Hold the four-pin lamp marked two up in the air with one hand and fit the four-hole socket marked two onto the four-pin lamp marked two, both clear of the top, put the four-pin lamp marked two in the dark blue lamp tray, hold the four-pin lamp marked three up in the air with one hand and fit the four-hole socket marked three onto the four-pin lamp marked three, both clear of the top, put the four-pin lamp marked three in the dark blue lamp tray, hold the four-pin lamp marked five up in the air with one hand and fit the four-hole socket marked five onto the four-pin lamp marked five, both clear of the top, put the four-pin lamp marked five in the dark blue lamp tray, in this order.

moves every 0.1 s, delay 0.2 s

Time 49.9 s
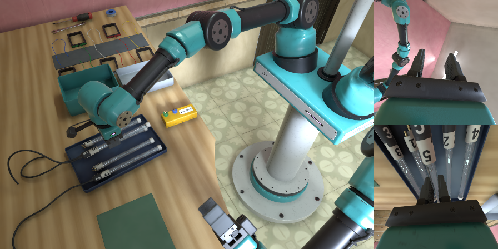C550 R439688391500600500444500583013 L509643316436446554513423438046

hold
hold
hold
hold
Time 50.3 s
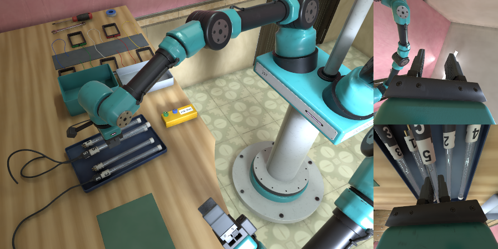C550 R439688391500600500444500583013 L509643316436446554513423438046

hold
hold
hold
R500502500
R500505500501499499500
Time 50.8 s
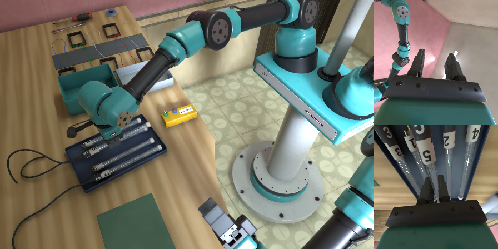C550 R439688391500600500444500583013 L509643316436446554513423438046

R500508500501499498500
R500511500501500498500
R500514501501500498500
R500514500501500499500
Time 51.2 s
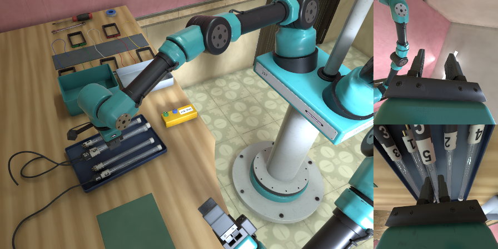C550 R439691391502600501444500583013 L509643316436446554513423438046

R500513500
R500511500
R500510500
R500507500
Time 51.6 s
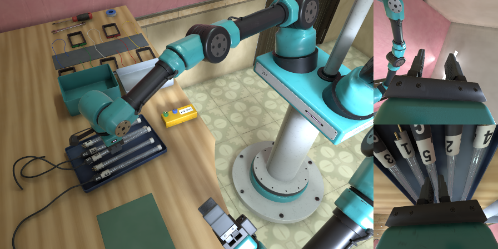C550 R439697391504600503444500583013 L509643316435446554513423438046

R501505500
R501504500501500499500
hold
R502503502501500498510
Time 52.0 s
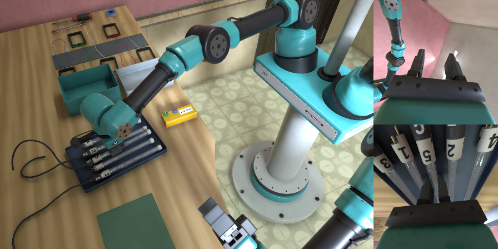C550 R438699391503600502444500583013 L509643316436446554513423438046

R502503502501500498506
hold
hold
hold
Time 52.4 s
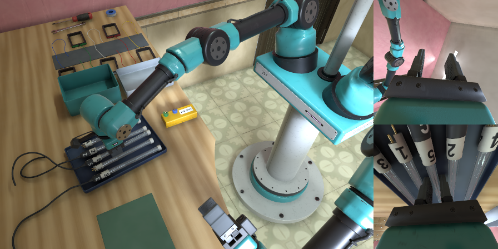C550 R439700391504600503444500583019 L509643316435446554513423438046

hold
hold
R501497500
R501494500
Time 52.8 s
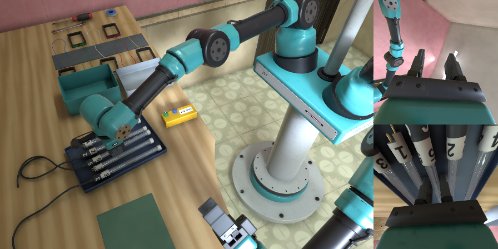C550 R439700391504600503444500583019 L509643316436446554513423438046

R501489501
R501484502
R505474504
R510469507500500500531
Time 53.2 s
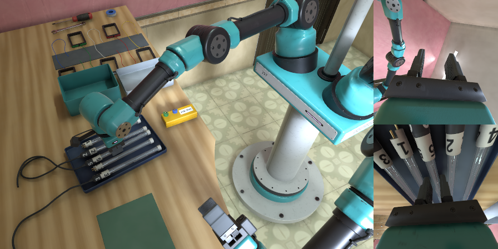C550 R439697391504600503444500583019 L509643316436446554513423438046

R514462510
R518460513
R520457515
R521456516
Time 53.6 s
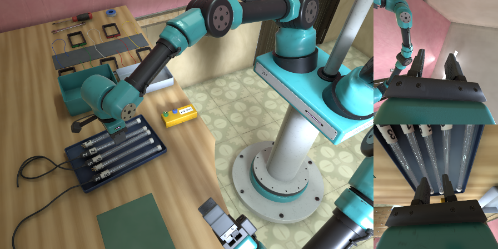C550 R444682395504600503444500583033 L509643316436446554513423438046

R519461514
R515468512
R511477509
R507486505
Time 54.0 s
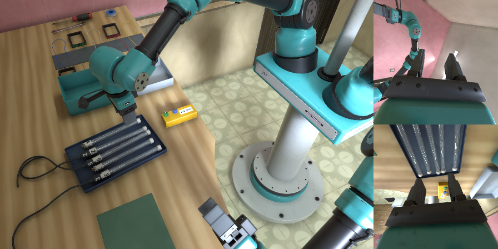C550 R452665401504600503444500583050 L509643316436446554513423438046

R503494502
hold
hold
hold
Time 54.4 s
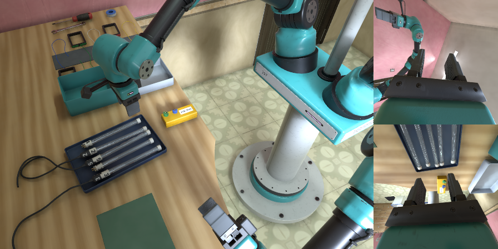C550 R455660403504600503444500583050 L509643316436446554513423438046

hold
hold
hold
hold
